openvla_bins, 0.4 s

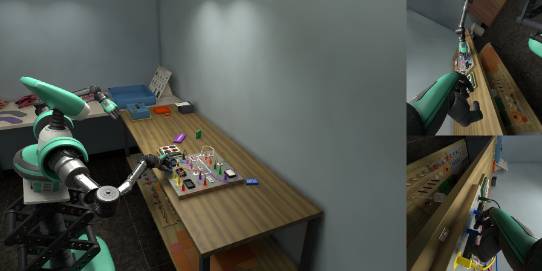R -168 190 1585, 74 51 44, -25 -40 88, 6, tips 15 32 105, 18 61 108, 7 45 63, -10 43 56, -22 42 51. L -553 -95 1830, 32 73 60, -59 -34 73, 13, tips 18 -27 107, 18 -67 107, 6 -44 74, -10 -40 66, -22 -39 60. Base. Camera 1667, 0 -91 -41

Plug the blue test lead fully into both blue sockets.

115 89 107 126 121 135 34 129 127 128 128 130 128 128 127 134 128 126 132 128 127 132 128 128 128 128 128 128 35 128 128 128 128 128 128 128 128 128 128 128 128 128 128 128 128 128 128
